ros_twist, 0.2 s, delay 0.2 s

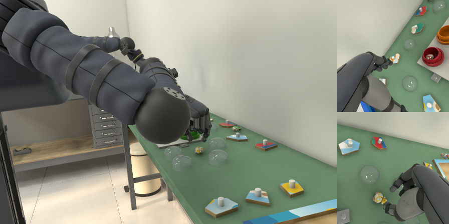R 458 -139 53, 5 5 -100, 77 -64 0, 12, tips 15 28 124, 15 66 125, 6 43 74, -10 40 66, -21 39 59. L 470 390 137, 0 0 -100, -91 42 0, 96, tips 15 12 123, 21 -106 124, 4 -106 125, -13 -107 122, -28 -104 102. Base. Camera 179 -829 301, 27 94 -22, 95 -30 -8

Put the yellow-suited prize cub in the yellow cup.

right_twist: {linear: {x: 0.000, y: 0.002, z: -0.015}, angular: {x: 0.00, y: 0.00, z: 0.00}}
right_gripper: {position: 0.012}
right_thumb: {thumb_x: 0.000, thumb_y: 0.000, thumb_z: 0.000}
right_index: {index_x: 0.000, index_y: 0.000, index_z: 0.000}
right_middle: {middle_x: 0.000, middle_y: 0.000, middle_z: 0.000}
right_ring: {ring_x: 0.000, ring_y: 0.000, ring_z: 0.000}
right_little: {little_x: 0.000, little_y: 0.000, little_z: 0.000}
left_twist: {linear: {x: 0.000, y: 0.000, z: 0.000}, angular: {x: 0.00, y: 0.00, z: 0.00}}
left_gripper: {position: 0.096}
left_thumb: {thumb_x: 0.000, thumb_y: 0.000, thumb_z: 0.000}
left_index: {index_x: 0.000, index_y: 0.000, index_z: 0.000}
left_middle: {middle_x: 0.000, middle_y: 0.000, middle_z: 0.000}
left_ring: {ring_x: 0.000, ring_y: 0.000, ring_z: 0.000}
left_little: {little_x: 0.000, little_y: 0.000, little_z: 0.000}
cmd_vel: {linear: {x: 0.000, y: 0.000}, angular: {z: 0.00}}
